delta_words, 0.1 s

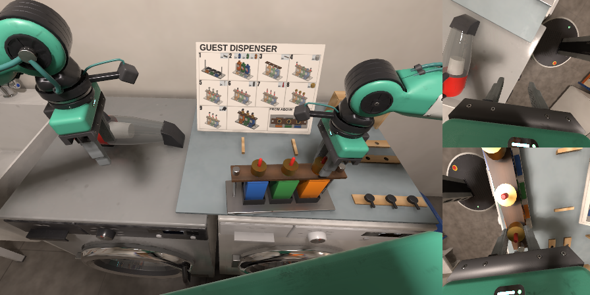R 241 401 291, -1 100 0, 1 0 100, 34. L -233 317 272, 0 100 0, 22 0 -97, 54. Base. Camera 568, 0 76 65, 100 0 0

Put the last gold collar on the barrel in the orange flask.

R near 1 tipnear 1 ccw 6 open 11 L right 0 B500500500
